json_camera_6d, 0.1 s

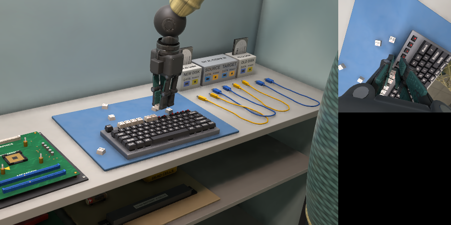R -16 -36 1333, -8 90 44, 73 35 -59, 15. Base. Camera 616, 8 -90 -43
{"arm": {"position": [-0.016, -0.036, 1.333], "rotation": [0.682, -0.268, 0.681, 0.727, 0.353, -0.589], "gripper": 0.015}, "base": [0.000, 0.000, 0.000]}

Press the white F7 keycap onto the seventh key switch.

{"arm": {"position": [-0.011, -0.026, 1.324], "rotation": [0.791, -0.203, 0.577, 0.607, 0.381, -0.697], "gripper": 0.008}, "base": [0.000, 0.000, 0.000]}
